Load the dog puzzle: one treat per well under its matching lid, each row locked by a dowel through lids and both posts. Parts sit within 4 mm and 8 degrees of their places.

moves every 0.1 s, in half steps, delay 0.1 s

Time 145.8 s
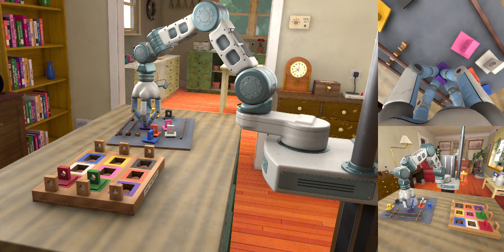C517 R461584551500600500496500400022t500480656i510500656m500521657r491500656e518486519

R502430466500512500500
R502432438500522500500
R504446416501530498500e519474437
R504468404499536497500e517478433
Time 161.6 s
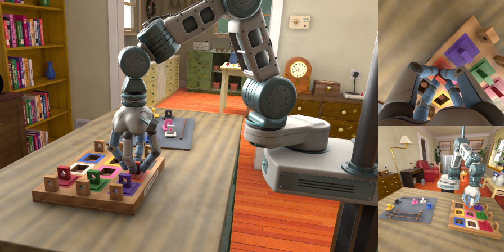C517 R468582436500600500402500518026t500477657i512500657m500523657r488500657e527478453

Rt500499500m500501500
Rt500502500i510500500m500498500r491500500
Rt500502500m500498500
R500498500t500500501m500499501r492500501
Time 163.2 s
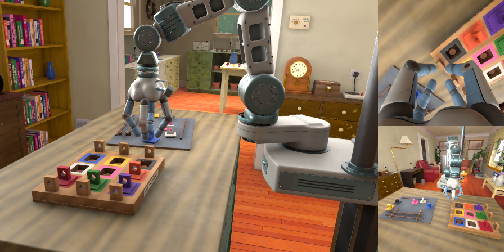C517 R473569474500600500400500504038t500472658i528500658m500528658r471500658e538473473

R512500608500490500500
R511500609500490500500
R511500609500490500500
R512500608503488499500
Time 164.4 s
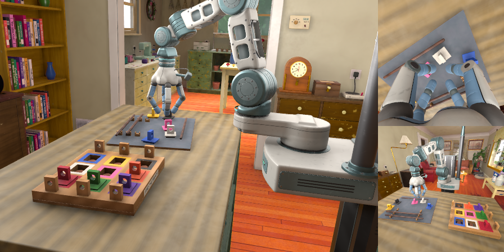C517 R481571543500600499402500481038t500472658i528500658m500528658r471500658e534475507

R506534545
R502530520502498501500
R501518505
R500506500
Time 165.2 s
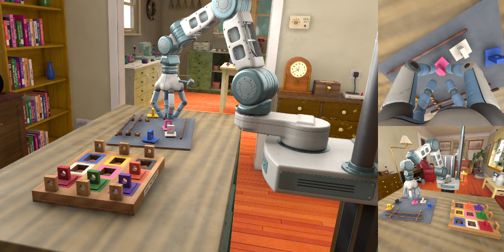C517 R482578552499600500403500477038t500472658i528500658m500528658r471500658e531478513

R498540499
R500534500t500505500i494500500m500495500r505500500
R501522498t500505500i494500500m500495500r505500500
Rt500505500i494500500m500495500r505500500
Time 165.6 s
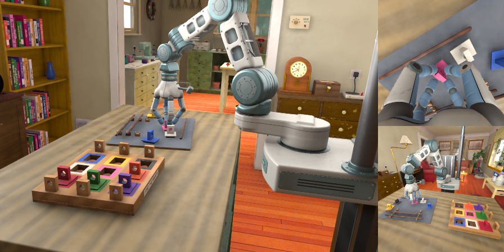C517 R482586552500600500403500477028t500477658i522500658m500524658r476500658e528479515

Rt500505500i494500500m500495500r505500500
Rt500500499i494500500m500500499r505500500
Rt500499499i494500499m500500499r505500500
Ri494500499r505500500
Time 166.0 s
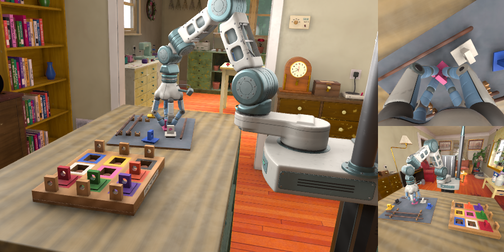C517 R482586552500600500403500477025t500479658i516500658m500523658r482500658e528479515

Ri494500500r505500500
Ri495500500r505500500
Ri495500500r505500500
Ri499500500r503500500
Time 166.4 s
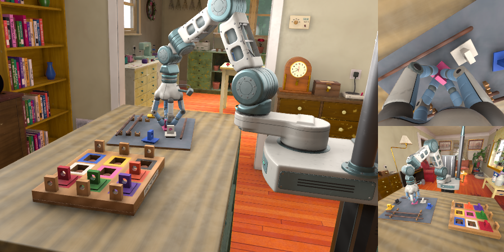C517 R482586552500600500403500477026t500478657i510500658m500523658r487500658e528479515

Rt500505498i493500496m500492497r507500496
Rt500509496i486500491m500486493r514500491
R500498500m500487494r513500492
R500484500
R499466497i488500493
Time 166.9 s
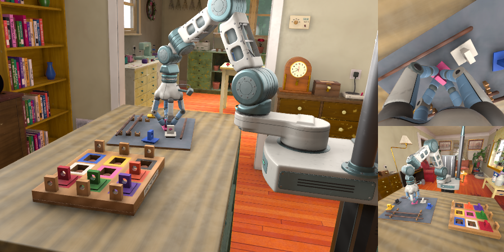C517 R482585552500600500403500477022t500479657i508500657m500521657r489500657e529479514

R497444486501502498500
R491430469501504498500
R481434442500506500500i487500493m500488495r512500493
R477448418498508499500t500509496i485500491m500486493r514500492
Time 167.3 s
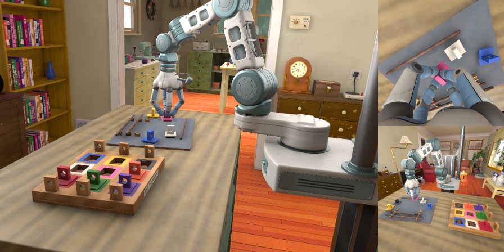C517 R481573547500600501402500479022t500479657i508500657m500521657r489500657e532476510

R473468405498510499500t500510495i484500490m500484492r516500490
R470482398500510500500i483500490m500483492r517500490
R470494398500510500500t500510495
R469498395498510499500
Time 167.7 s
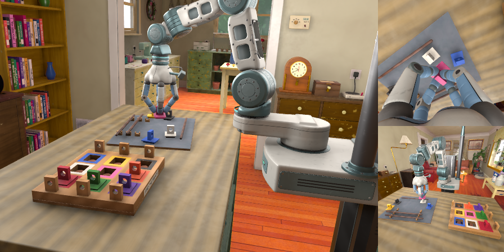C517 R474567524500600501401500487022t500480656i508500657m500520657r489500657e534474495

R469500395498510499500
R468500397500510500500e488502446
R471500396500510500500
R471500396499510502500
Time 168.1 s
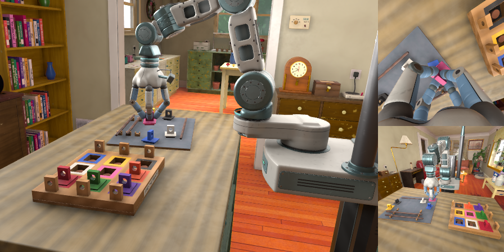C517 R468567505501600501400501494022t500480656i508500657m500520657r489500657e532474487

R470500398499510502500
R470500398498512499500
R469500395498512499500
R469500395500510500500
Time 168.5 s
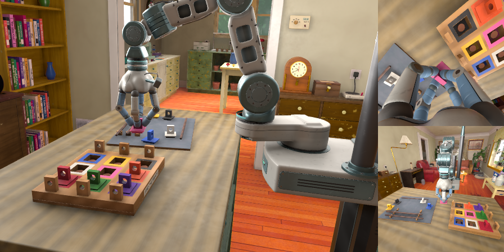C517 R461567480501600500400501504022t500480656i508500657m500520657r489500657e528476475

R471500396499510502500
R471500396499510502500
R470500398500510500500
R470500398500510500500
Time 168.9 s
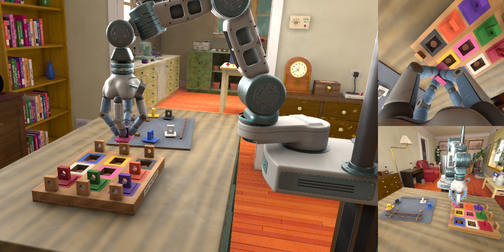C517 R455567458501600500401501511021t500480656i508500657m500520657r489500657e522479465

R472504406499510502500
R477508418499508502500
R485516447
R491520472
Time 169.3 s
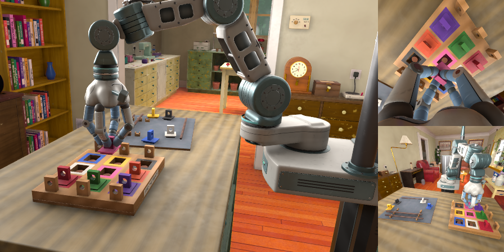C517 R450569440501600500401501517021t500480656i508500657m500520657r489500657e517483456

R496514491499502502500
hold
hold
hold
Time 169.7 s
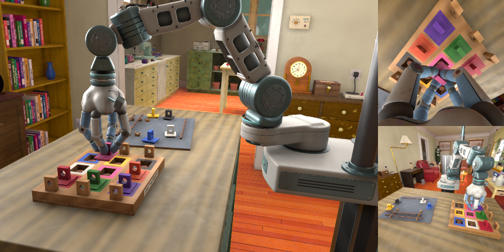C517 R449571439500600500402500518021t500480656i508500657m500520657r489500657e516484456

R499514502
R500530500
R501540498
R501540498500502500500
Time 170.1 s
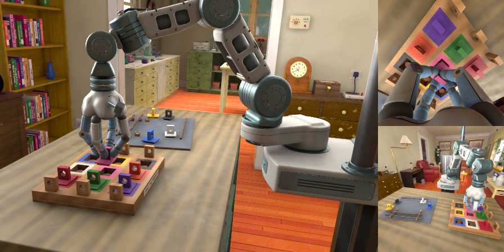C517 R449576439500600500402500518021t500480656i508500657m500520657r489500657e514485455

R501536498
R502528501
R502514501
hold
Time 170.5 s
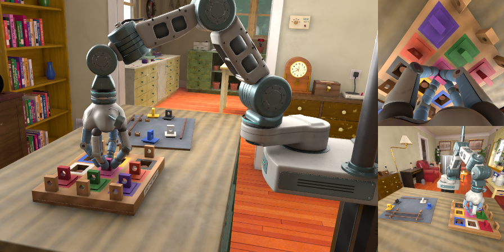C517 R449582439500600500402500518021t500480656i508500657m500520657r489500657e513486455

hold
R497500501
Rt500507497i487500493m501487494r512500493
Rt500503499i496500498m500496498r504500498
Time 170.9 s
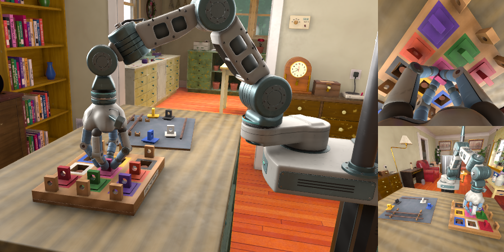C517 R449582439500600500402500518022t500480656i508500657m500520657r489500657e513486455

R499500502t500499500i501500500m500501500r499500500
Rt500497500i503500500m500503500r497500500
R499500502t500495500i505500500m500505500r495500500
R499500502
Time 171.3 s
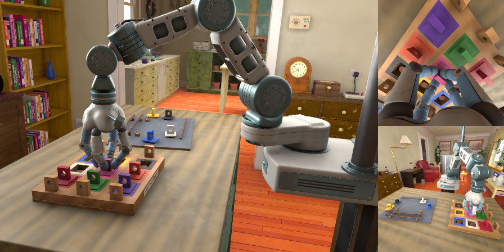C517 R449582439500600500402500518028t500476657i511500657m500523657r486500657e512486455

Rt500498500m500501500
Rt500502500i511500500m500499500r492500500
Ri511500500r492500500
R500496500t500497500i513500500m500503500r489500500
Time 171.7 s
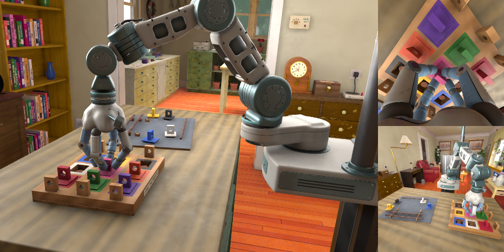C517 R449582439500600500402500519029t500476657i520500657m500524657r479500657e512486455

R500482500t500496500
R502466504t500496500
R508454519500498500500t500498500
R515452537500496500500t500499501i501500500
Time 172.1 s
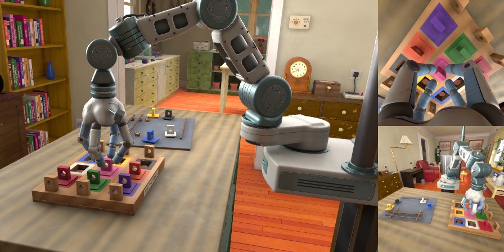C517 R449576441500600500402500518037t500472657i528500657m500528657r472500657e515484456

R527468568500496500500t500500501
R535484593500494500500
R540494605499492497500
R541498606499492497500
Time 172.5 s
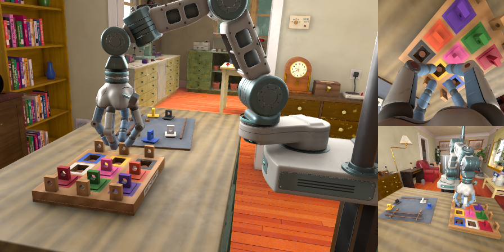C517 R456571458500600500401500513037t500472658i528500657m500528657r472500657e523478466

R541500606501492498500
R541500606501492498500
R540500608500492500500e530488539
R540500608500492500500
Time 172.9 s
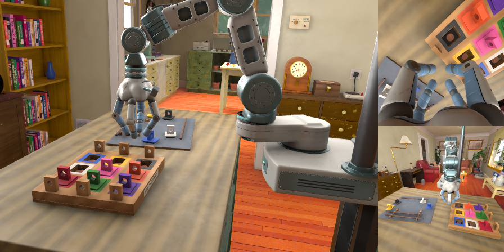C517 R465571481500600499400500507037t500472658i528500657m500528657r472500657e530475476

R544500606501492498500
R543500607501492498500
R540500608501494498500
R541500606500494500500
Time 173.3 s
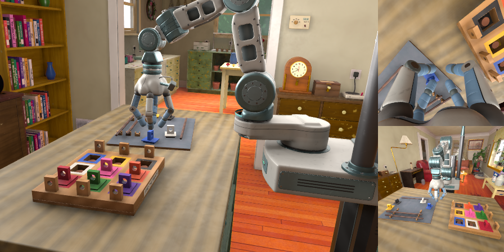C517 R474571504500600499400500502037t500472658i528500657m500528657r472500657e535473485

R541500606500492500500
R541502606503492499500
R536510596503494499500
R532520580501494498500
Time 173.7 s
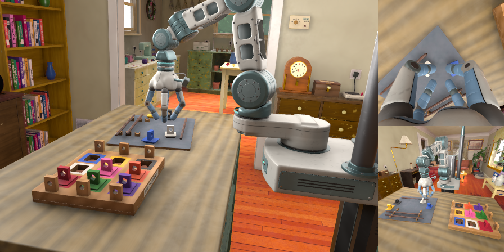C517 R483572526500600500400500496037t500472658i528500657m500528657r472500657e538473494

R522528553
R510530527500498500500
R502520508
hold
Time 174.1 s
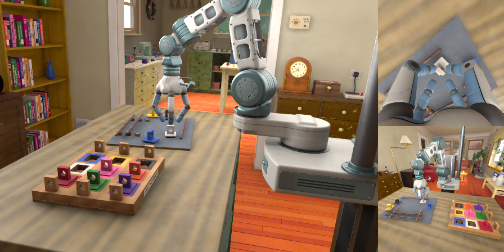C517 R486578533501600499400500494037t500472658i528500657m500528657r472500657e536474500

hold
hold
hold
hold
R500518500
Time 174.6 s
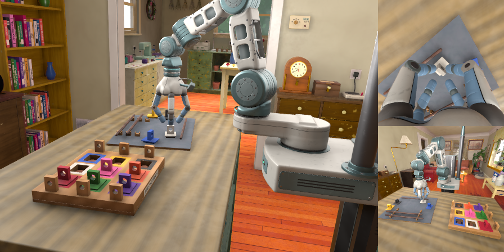C517 R486578533500600500400500494037t500472658i528500657m500528657r472500657e536474500

R500534500t500505500i495500500m500496500r504500500
R500540500
R501536498t500505500r504500500
R501522498t500505500i495500500m500496500r504500500
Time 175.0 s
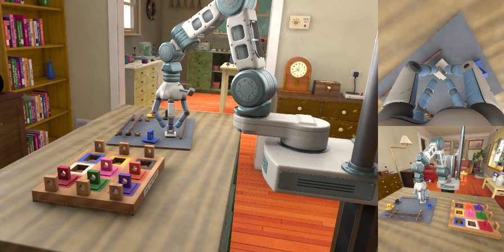C517 R486584533501600500400501494030t500476658i524500657m500525657r475500657e533475502

Rt500505500i495500500m500496500r504500500
Rt500506499r504500500
Rt500500499i495500500m500501500r504500500
Ri495500500r504500500
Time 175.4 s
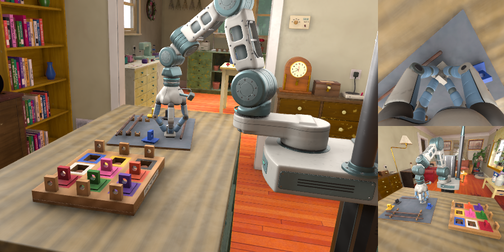C517 R486586533500600500400500494024t500480658i520500657m500523658r479500657e532476503

Ri495500500r504500500
Ri495500500r504500500
Rt500499500i495500500r504500500
Ri495500500r504500500
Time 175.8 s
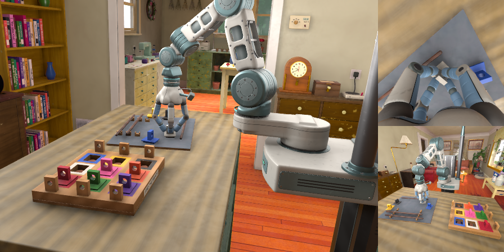C517 R486586533500600500400500494026t500479657i514500657m500524657r483500657e532476503

Ri495500500r504500500
Ri495500500r504500500
Ri499500500r502500500
Rt500504499i494500496m500493498r506500497
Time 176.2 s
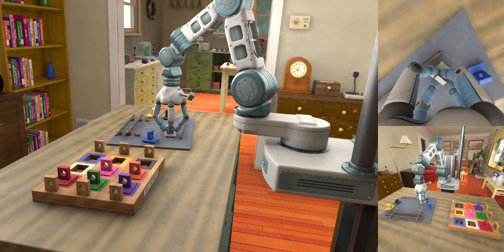C517 R486586533500600500400500494027t500478657i510500658m500524657r487500658e532475503

Rt500508496i487500491m500487494r513500492
Rt500511494i482500488m500482491r518500489
Rt500510495i483500490m500485492r516500490
Ri485500491
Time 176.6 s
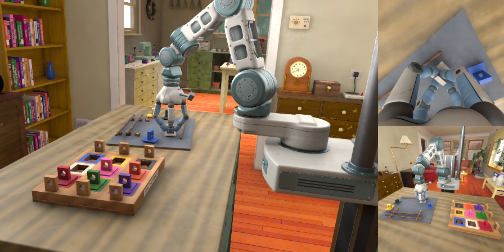C517 R486586533500600500400500494022t500480656i508500656m500521656r489500656e532476503

Rr515500491
hold
hold
R500484500
R498464496
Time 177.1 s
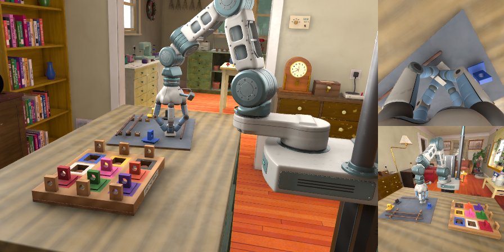C517 R486586533501600500400501494022t500480656i508500656m500521656r489500656e533475502

R492444486
R482432471500502500500
R468434448500504500500
R457446428500506500500
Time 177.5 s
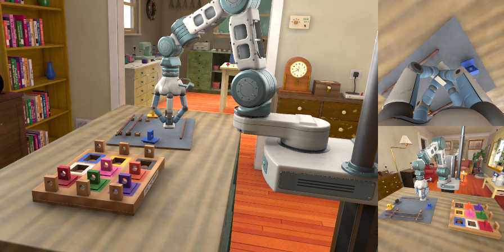C517 R483573529500600500400500495022t500480656i508500656m500521656r489500656e537473496

R448468415500506500500
R444484411500506500500
R442494407500506500500
R444498406500508500500
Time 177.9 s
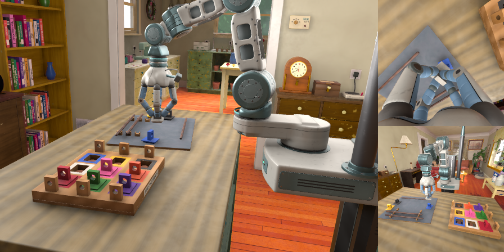C517 R472567511500600500400500500022t500480656i508500656m500521656r489500656e533474487

R444500406500508500500
R443500408500506500500
R443500408499506502500
R443500408499506502500
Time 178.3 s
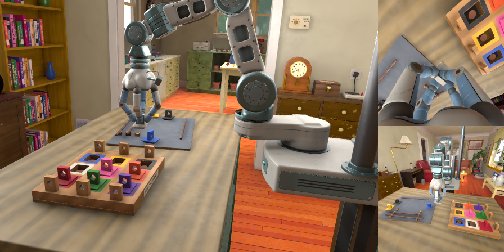C517 R460567491501600501400501505022t500480656i508500656m500521656r489500656e525477480

R443500408499506502500
R443500408499506502500
R443500408499508502500i486499492m500485493r514499492
R443500408499508502500
